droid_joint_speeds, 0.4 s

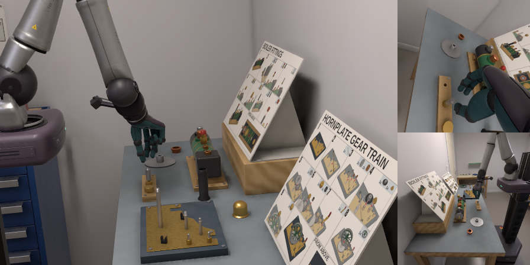R joints -8 31 -10 135 -82 -38 24, 366 103 105, 1 0 -100, 46 89 1, 23, tips 15 28 124, 23 66 125, 6 66 125, -10 40 66, -22 39 60. Torso joints 814. Base. Camera 416 -1392 584, 6 96 -27, 99 -8 -6

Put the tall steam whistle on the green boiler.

[0.00, 0.01, 0.00, 0.01, 0.02, -0.02, -0.04, 0.76, 0.000, 0.000, 0.000, 0.000, 0.000, 0.000, 0.000, 0.000, 0.000, 0.000, 0.000, 0.000, 0.000, 0.000, 0.000, 0.000, 0.000, 0.000, 0.000]
